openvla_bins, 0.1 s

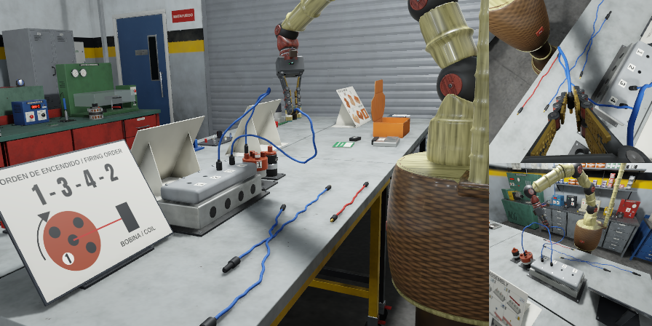R 169 -189 1523, 7 99 -14, -99 6 -10, 14. Base. Camera 480, -4 -97 -22

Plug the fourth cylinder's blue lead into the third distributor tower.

132 128 141 116 160 139 0 128 128 128
